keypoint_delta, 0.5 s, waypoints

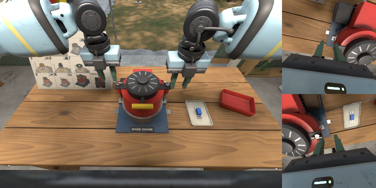R 134 321 294, 0 100 -1, 100 0 -1, 32. L -120 321 328, 1 100 1, 100 -1 -1, 32. Base. Head 0 52. Camera 542, 0 79 62, 100 0 0

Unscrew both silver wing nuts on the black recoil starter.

R491500536505500499496500499 L508500465496501499505500499 B500500500
